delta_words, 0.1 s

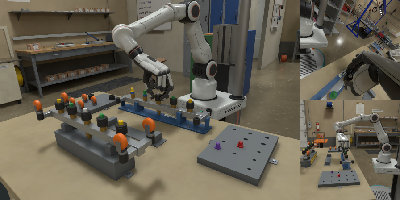R 21 295 893, 0 100 1, 96 0 -29, 27, tips 21 43 176, 34 90 178, 9 91 178, -14 57 94, -31 55 85. Base. Camera 402, -2 33 94, 100 5 0

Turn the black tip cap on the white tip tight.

R left 1 away 1 cw 6 close 19t501512497i499493498m500494498r500500496l501501496 B500500500
